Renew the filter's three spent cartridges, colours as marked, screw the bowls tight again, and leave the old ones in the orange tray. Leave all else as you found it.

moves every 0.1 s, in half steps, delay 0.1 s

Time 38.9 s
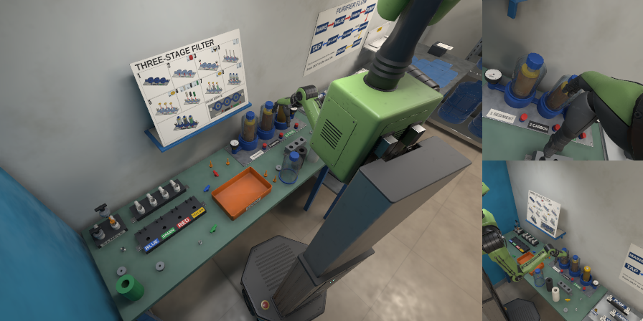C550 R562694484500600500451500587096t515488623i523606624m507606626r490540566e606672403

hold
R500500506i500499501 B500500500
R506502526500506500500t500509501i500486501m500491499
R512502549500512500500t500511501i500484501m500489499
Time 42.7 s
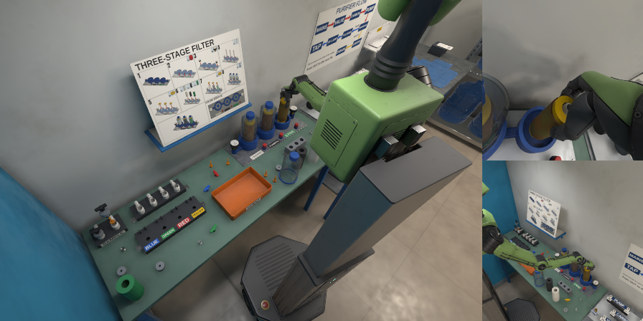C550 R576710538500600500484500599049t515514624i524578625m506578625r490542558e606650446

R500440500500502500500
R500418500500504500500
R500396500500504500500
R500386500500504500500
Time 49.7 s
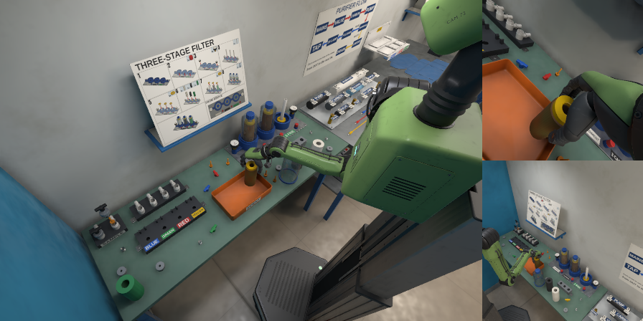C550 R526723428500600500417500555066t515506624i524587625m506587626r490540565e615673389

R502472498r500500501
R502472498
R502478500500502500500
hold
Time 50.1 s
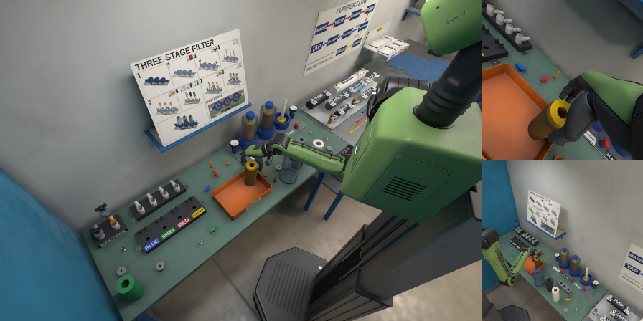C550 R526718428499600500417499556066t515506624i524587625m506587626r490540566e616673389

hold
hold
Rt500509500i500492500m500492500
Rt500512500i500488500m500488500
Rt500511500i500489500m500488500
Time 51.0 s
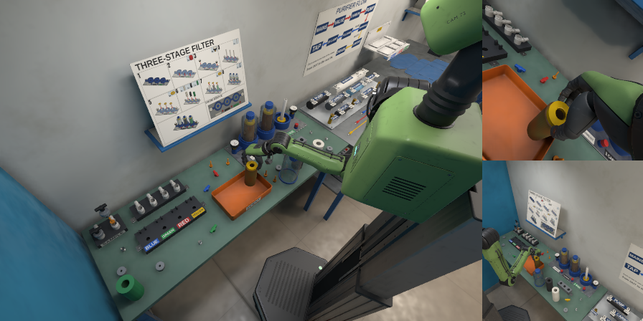C550 R526718428499600500417500556046t515517624i524577626m506578626r490540565e616673389

Rt501517497i499490498m500490497r500500497
Rr500500497
hold
Rr500501497
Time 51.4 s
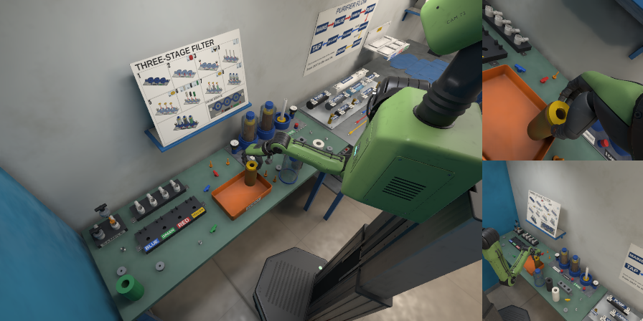C550 R526718428499600500417500556044t515517624i524576625m507577625r490540561e616673389

R500492500
R500480500
R498468500t501518497r500501498
R500464500500502498500
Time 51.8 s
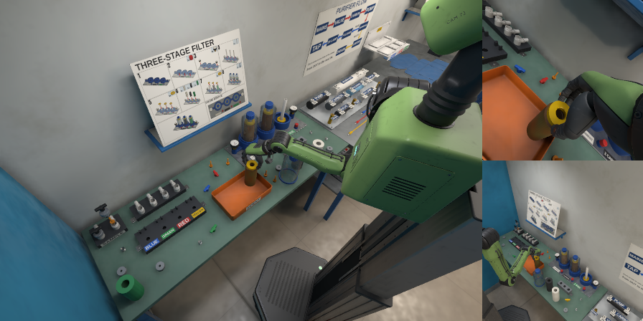C550 R526715428499600500417499556044t515517624i524576625m507577625r490541558e616673390

R500470500
R500484500m499491498r500501499
hold
hold
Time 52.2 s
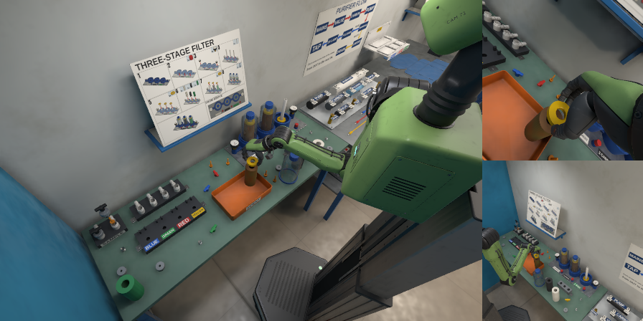C550 R526710428500600500418500557044t515517624i524576625m506577625r490543556e615673390

hold
B503500496
B510500482
B520499464
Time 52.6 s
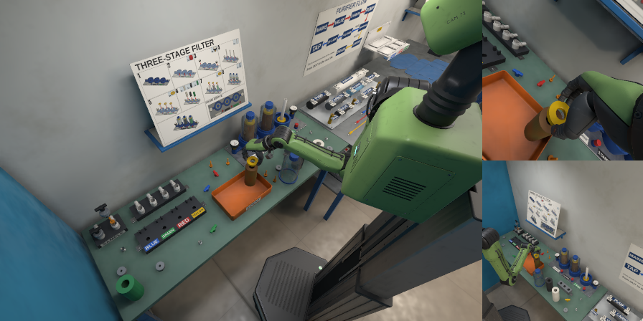C550 R526710429500600500418500557044t515517624i524576625m506577625r490543556e615673391

B529499448
B535498441
R498502504 B536498438
B533498443
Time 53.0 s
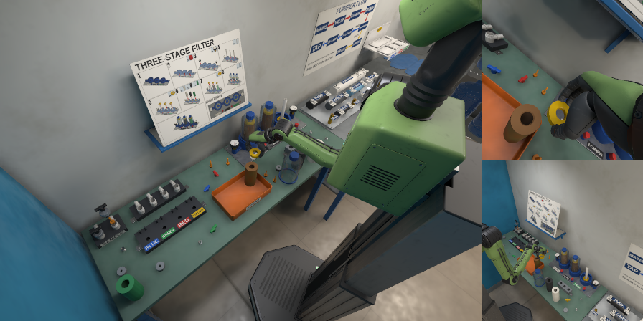C550 R531710446500600500428500569044t515517624i524576625m506577625r490543556e612673395

B526499456
R504498496 B516500473
R502498496 B506500491
R500498496 B500500504
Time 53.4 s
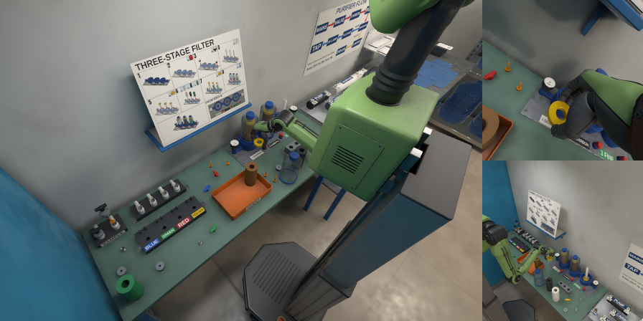C550 R535710459500600500436501577044t515517624i524576625m506577625r490543556e611673398

B499500513
B499500520
R498500502 B500500528
R496500502 B500500535
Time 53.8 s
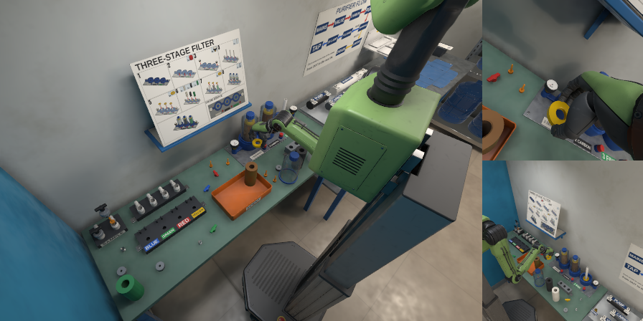C550 R531710456500600500433500574044t515517624i524576625m506577625r490543556e608673399

B500500542
B500500548
Rt500518497 B500500554
R500500498 B500500560
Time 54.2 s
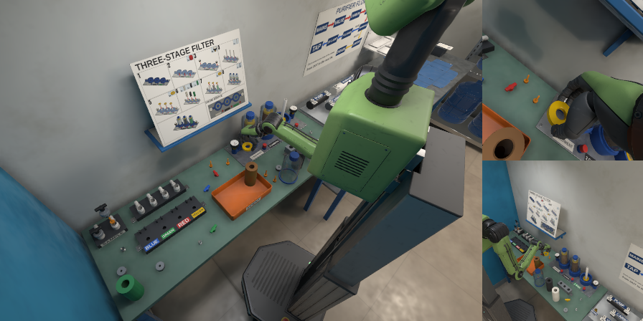C550 R517710448500600500424500565044t515517624i524576625m506577625r490543556e600673401

B500500566
B500500571
R498500498 B500500574
B500500578
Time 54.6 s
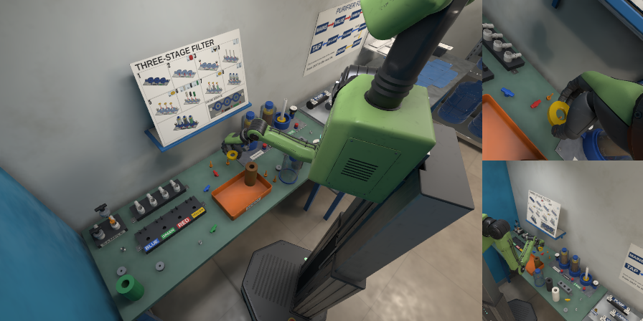C550 R498710432500600500413500549044t514517624i524576625m506577625r490543556e589673402

B500500581
B500500584
B500500585
B500500587
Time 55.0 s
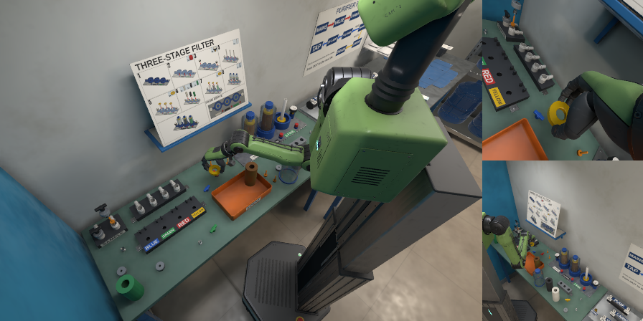C550 R480710408500600500404500527044t514517624i524576625m506577625r490543556e575673401

B500500588
B500500587
B500500586
B500500585
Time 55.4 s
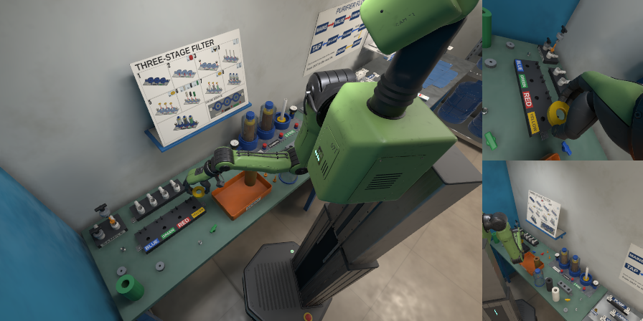C550 R468710378500600500400500501044t514517624i524576625m506577625r490543556e561673396

B500500583
B500500580
B500500576
B500500572
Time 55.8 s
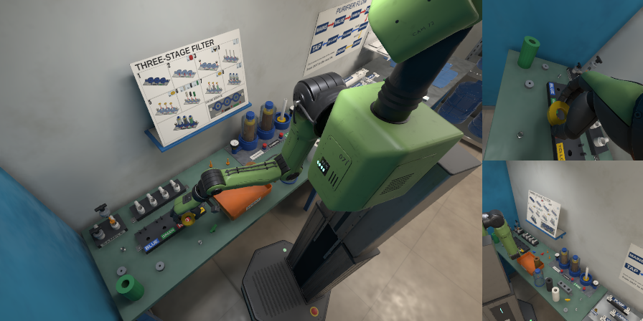C550 R464710349500600500403500478044t514517624i524576625m506577625r490543556e550673388

B500500567
B500500562
B501500557
Rt502518497m501491499 B501500551
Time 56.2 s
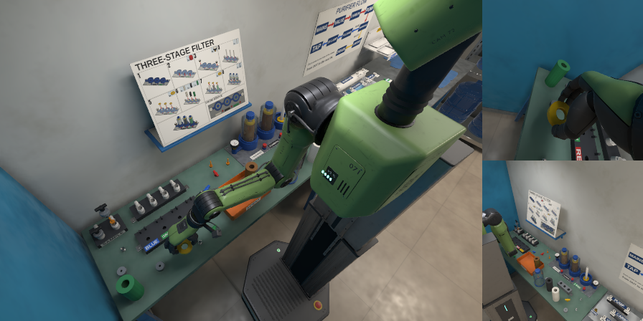C550 R465710325500600500409500459044t514517624i524576625m506577625r490543556e543673380

R500500500 B500500544
B499500537
R502498502 B500500530
B500500523
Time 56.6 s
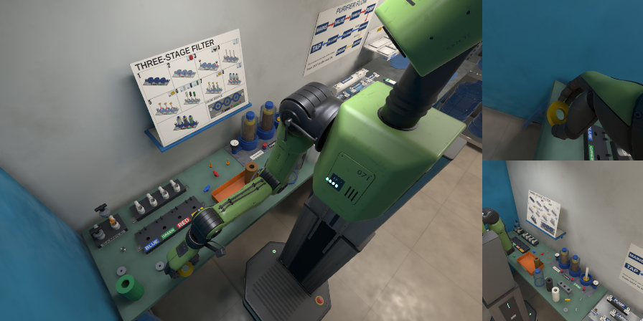C550 R469710310500600500414500448044t514517624i524576625m507577626r490543556e539673375

B500500516
R498500500 B500500508
R500500502
hold
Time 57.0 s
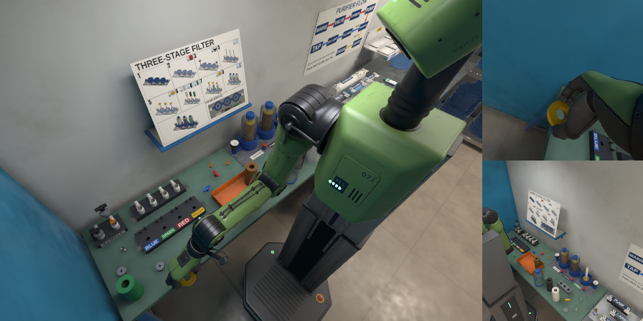C550 R470710305500600500416500445044t514517624i524576625m507577626r490543556e538673373

hold
Rt503518497m499491498
hold
hold
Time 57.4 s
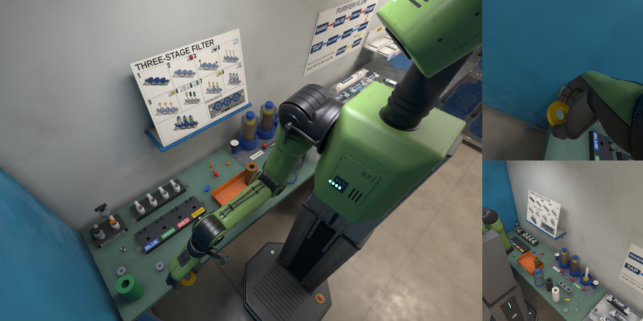C550 R470710305500600500416500445044t515517624i524576625m506577626r490543556e539673374

R478494502500506500500
R452490504500514500500
R426484503500520500500
R410482505500524500500
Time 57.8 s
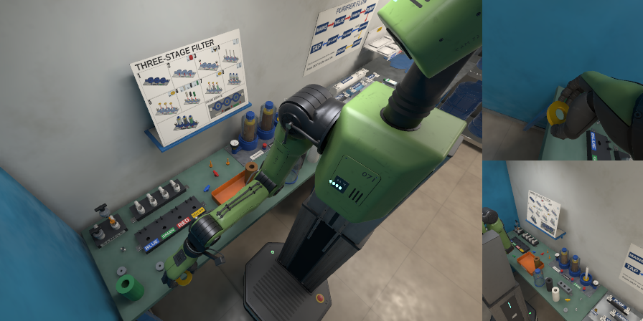C550 R464709306500600500413500451044t515517624i524576625m506577626r490543556e531672372

R400478505500526500500
R400478505500526500500
R400478507500526502500
R400478507500524502500
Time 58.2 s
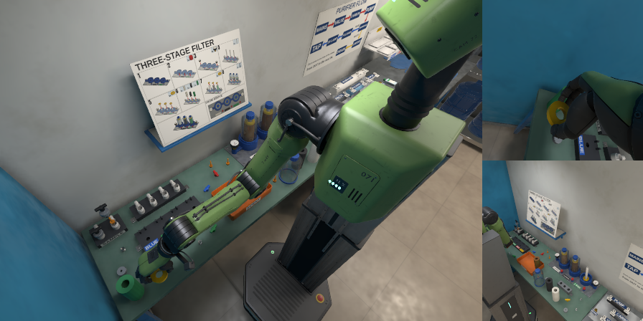C550 R444705307501600500405501468044t515517624i524576625m506577626r490543556e515668367

R402478507500522502500
R406478507500520500500
R424482508500516500500
R444486506500510502500
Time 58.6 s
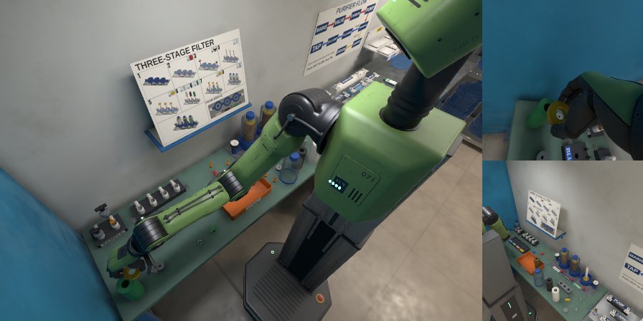C550 R424700308501600500401501483044t515517624i524576625m506577626r490543556e501661361

R472492504500504502500
R490494503t500518496
hold
hold
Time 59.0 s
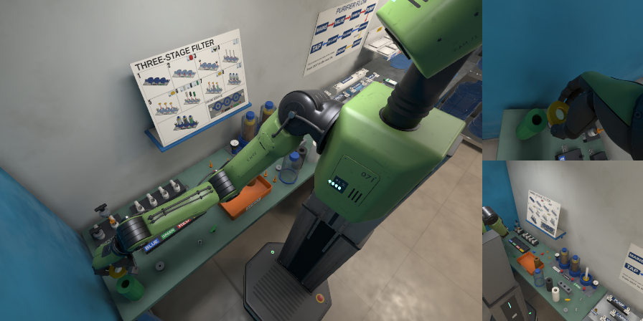C550 R418699308500600500401500486044t515517624i524576625m506577626r490543556e499659360

R501518492500496500500
R501538484500490500500
R502556476500486500500
R502564474500486500500
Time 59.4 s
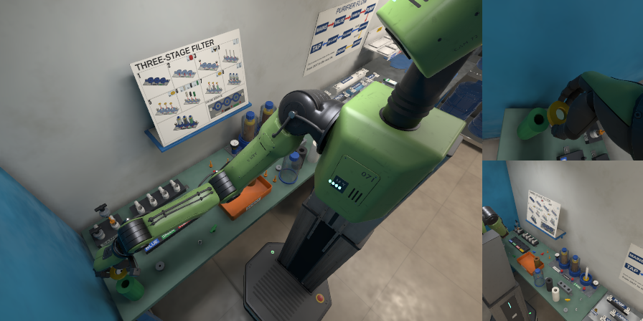C550 R418704306500600500402500481044t514517624i524576625m506577626r490543556e500660357

R503562480500488500500
R501550490
R500536498500496502500
R500522500
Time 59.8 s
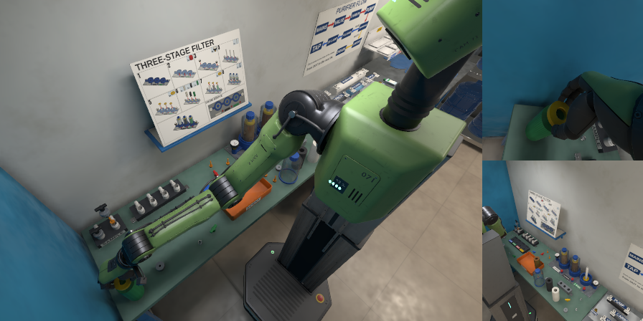C550 R418716303500600500403500474044t514517624i524576625m506577626r490543556e501660354

R500510500
R500504500500500500500
R500500500
hold
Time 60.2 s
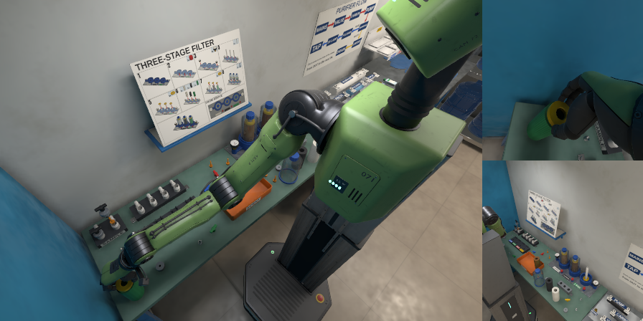C550 R418718303500600500404500473044t514517624i524576625m506577626r490543556e501660354

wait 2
R500498500t501509499i500496500m500495499
Rt501500500i500499500m500499500
Rt500499500i500501500m500501500
R500500500t500498500i500503500m500503500
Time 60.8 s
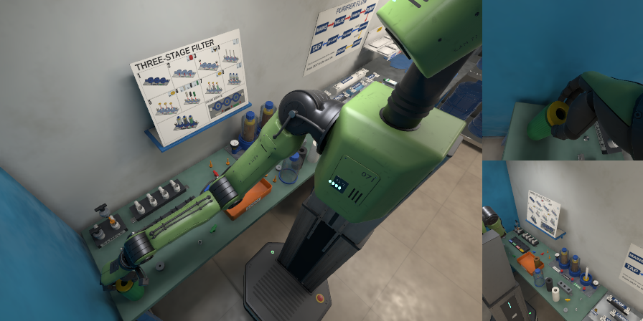C550 R418718303500600500404500473047t515515624i524577625m506577626r490543556e501660354

R502512500t500497500i500504500m500504500
R502526500500498500500t500492500i500508500m500508500r500499502
R502532500500496500500t500491500i500508500m500509499r500499505
R502528498i500507500r500499505
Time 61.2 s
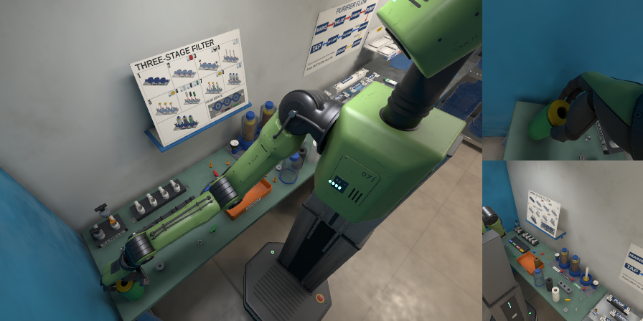C550 R419722303500600500404500472059t514510624i524584625m506584626r490542557e501660353

R500516498i500503500m500502500r500499506
Rr500499505
Rr500499504
Rt501506500i500496500m500496500
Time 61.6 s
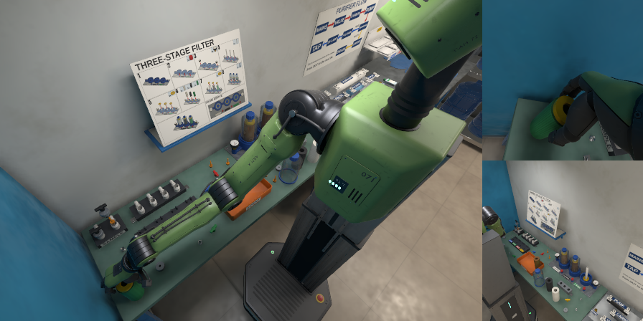C550 R418725303500600500404500472068t514505624i524588625m506588626r490541565e500660352

Rt501513500i500488500m500488500
Rt500513500i500488500m500488499
Rt500503500i500499500m500499499
Rt500511499i499497500m500497499r500500498
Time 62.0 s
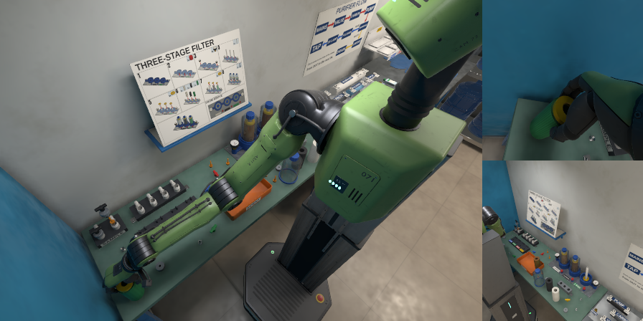C550 R418724303500600500404500472051t515513624i524579626m506580626r490540566e500660352

Rt502523496i499492499m500491498r500500497
Rt502528494i498486498m500486497
Rr500500497
Rt502528493i498484497m500483496r500500497
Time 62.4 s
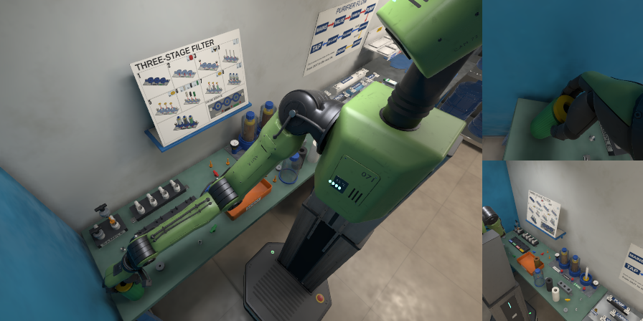C550 R419725303500600500404500472049t515516624i524580625m506581625r490540563e500660352

hold
Rr500501497
R500498500i499485498
R500482500
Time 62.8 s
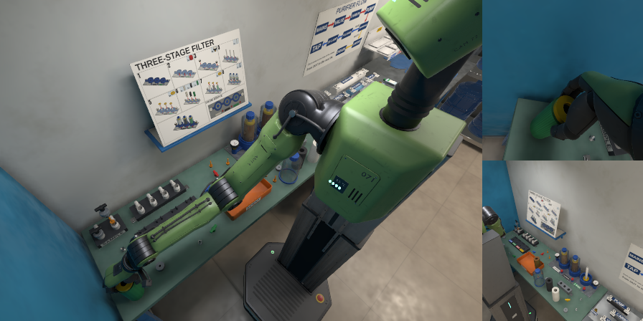C550 R419724303500600500404500472049t515516624i524579625m506580625r490541559e500660352

R500462500500504500500t502529493m500485496r500501498
R502438500500506500500
R506422502500506500500
R524420504500504500500r500501498
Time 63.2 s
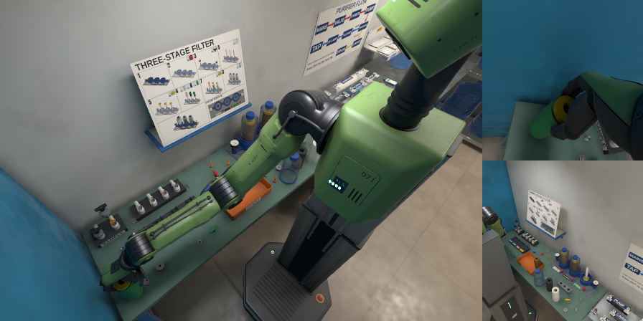C550 R419715303500600500403500474049t515516624i524579625m506580625r490542557e501660355

R547430509500502500500
R571444513
R585452516500496500500
R593456515500492500500
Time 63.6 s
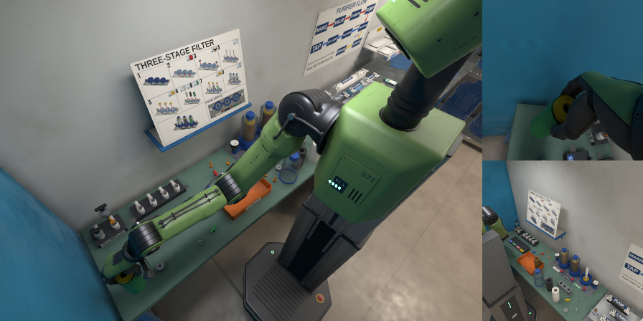C550 R430701305500600500403500476049t515516624i524579625m506580625r490543555e508665363

R595458515500492498500
R595460515500490498500
R591462513500490498500
R575470510500490498500
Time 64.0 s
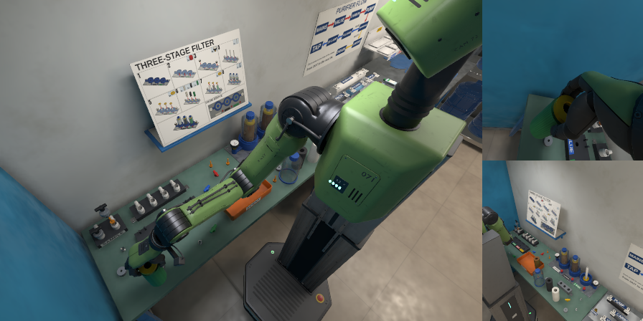C550 R449692309499600500405499469049t515516624i524579625m506580625r490543555e518669372

R555478508502492498500
R528488502
R510496497
hold
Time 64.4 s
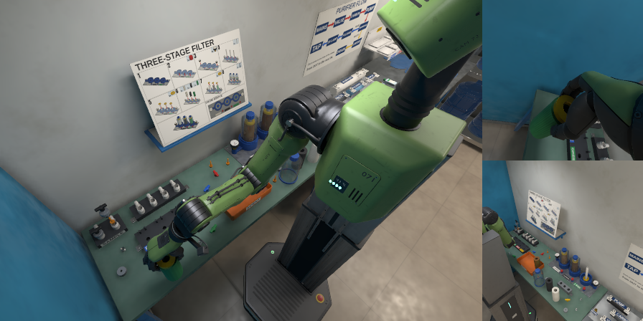C550 R459688311500600500406500465049t515516624i524579625m506580625r490543555e522670373

hold
R500500500
B495500493
B487500481
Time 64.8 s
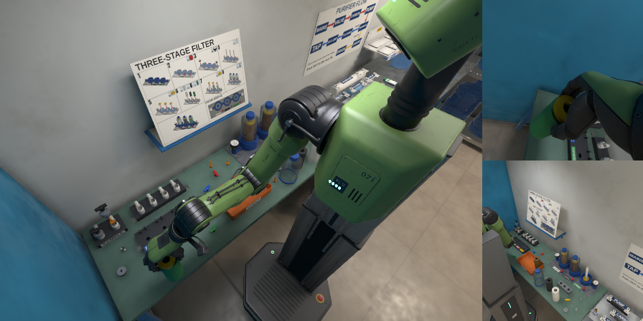C550 R459688311500600500406500465049t515516624i524579625m506580625r490543555e523670374

B478501465
R507496508 B470501452
B462502441
R504498506 B456503433
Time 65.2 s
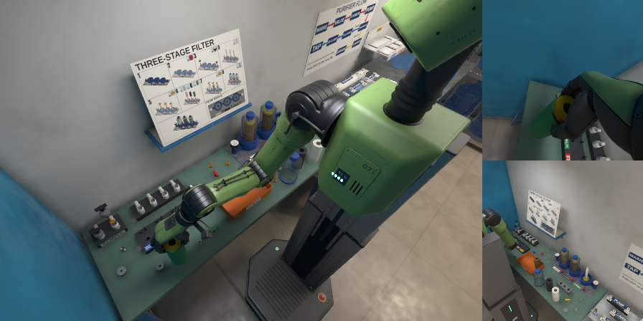C550 R463689331501600500403501476049t515516624i524579625m506580625r490543555e536670390

B453503426
B451503425
B451504424
B452504426
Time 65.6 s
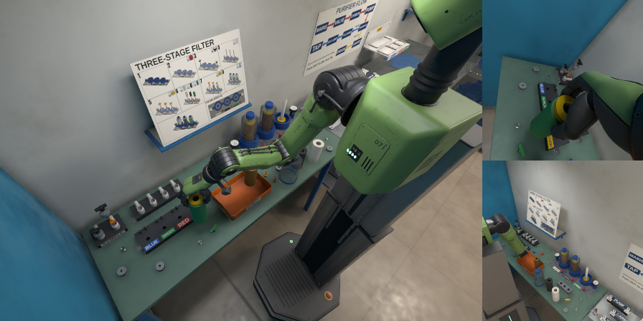C550 R479689371500600500400500497049t515516624i524579625m506580625r490543555e563670413

B456503433
B461502443
B469502452
R496500496 B477501463
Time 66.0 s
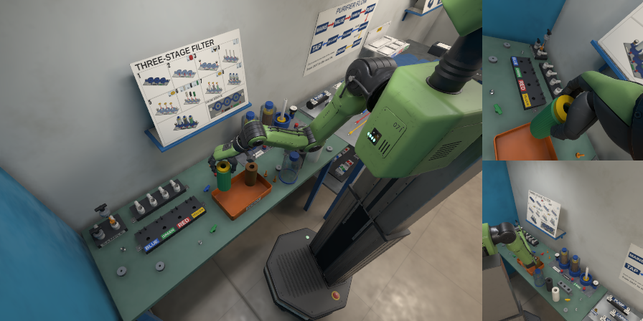C550 R501688403500600500401500516049t515516624i524579625m506580625r490543555e589670427

B485501478
R494502496 B494501491
B499501492
B501501484
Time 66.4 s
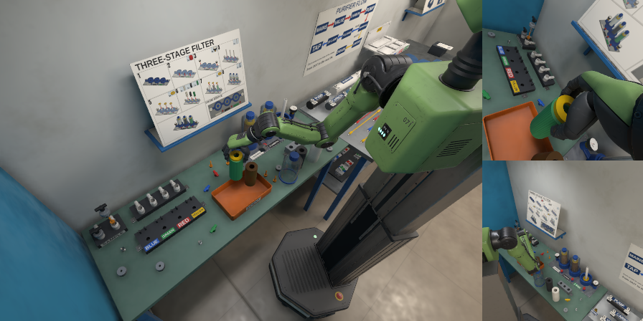C550 R508688411500600500402500522049t515516624i524579625m506580625r490543555e595670429

B500501471
B500501461
B500501451
R504498502 B500501443
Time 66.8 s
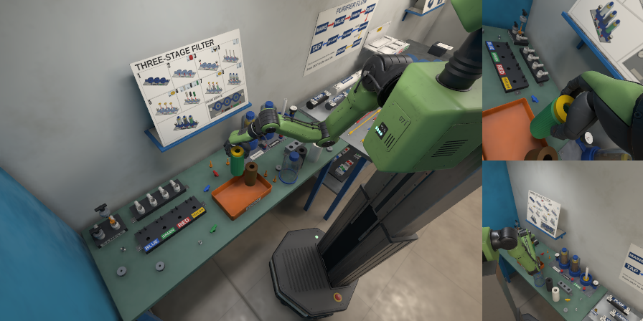C550 R511688422501600500405500530049t515516624i524579625m506580625r490543555e601670433

B500501435
B500501429
B501501423
R502498502 B501501420
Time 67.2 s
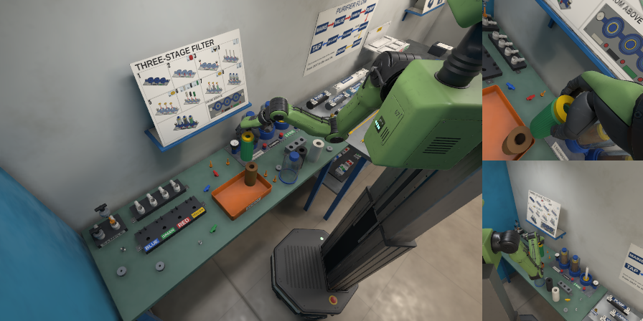C550 R524688445501600500412500548049t515516624i524579625m506580625r490543555e615670439

B500501418
B500501418
B500501419
Rt503529493m499485497 B501501422
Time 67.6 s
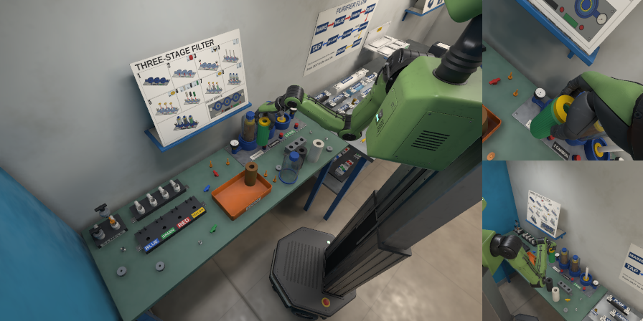C550 R545688469500600500426500568049t515516624i524579625m506580625r490543555e632670442

B501501426
B501501432
B500501439
B501501447
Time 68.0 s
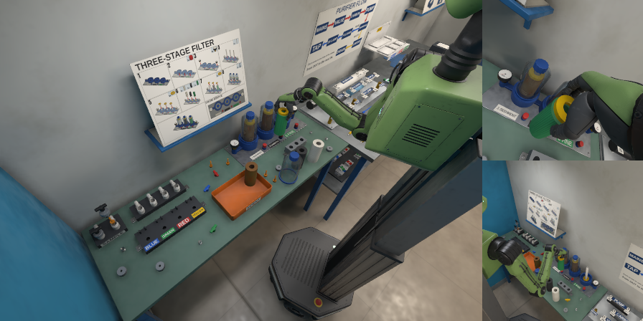C550 R568688486500600500442500582049t516516624i524579625m506580626r490543555e647670441

B501501456
R498500498 B501501466
B500501477
B501501488
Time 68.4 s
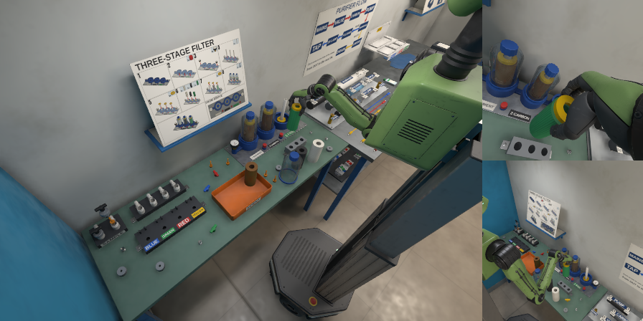C550 R583688493500600500452500588049t516516624i524579625m506580626r490543555e654670439

R498498500
hold
hold
hold
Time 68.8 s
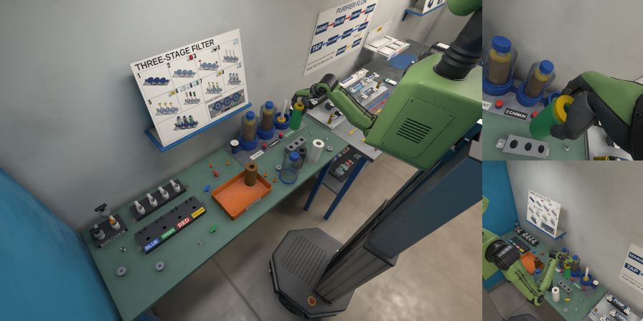C550 R584688494500600500454500589049t516516624i524579625m506580626r490543555e654670439

hold
R496488522500508500500 B500500500
R490474549500514500500
R484462575502520500500
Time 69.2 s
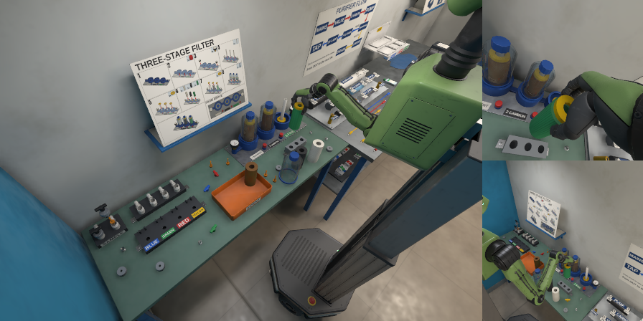C550 R584687497500600500457500590049t516516624i524579625m506580626r490543555e652669443

R483458592502524500500
R481456600500524500500
R481458602500522500500t501529493
R483462602502520500500
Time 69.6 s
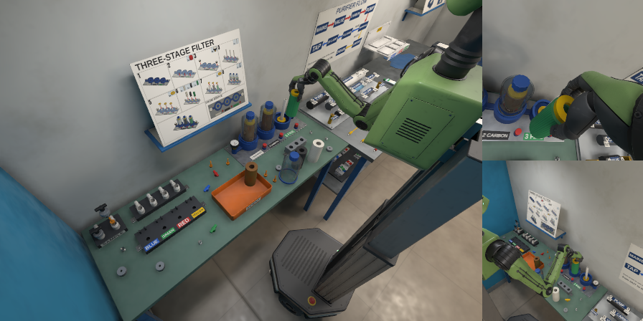C550 R579678516500600499472501596049t516516624i524579625m506580626r490543555e641661458

R485466599502516500500
R486474583502510500500
R490482561502506500500
R496490532
